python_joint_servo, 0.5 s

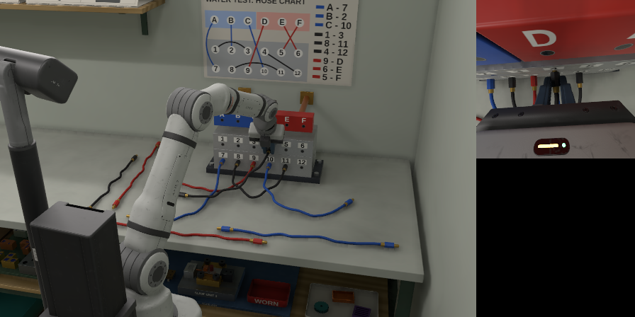R joints 14 29 84 16 40 -31, 734 -126 976, 50 6 -86, 12 -99 0, 15. Torso joints 377. Base. Camera -846 -581 1739, 85 30 -44, 33 -94 -1
arm.servo_j([0.242, 0.510, 1.464, 0.284, 0.694, -0.535])
arm.gripper.move(0.015)
torso.move(0.377)
base.move(0.000, 0.000, 0.000)

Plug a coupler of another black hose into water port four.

arm.servo_j([0.234, 0.539, 1.431, 0.291, 0.670, -0.526])
arm.gripper.move(0.000)
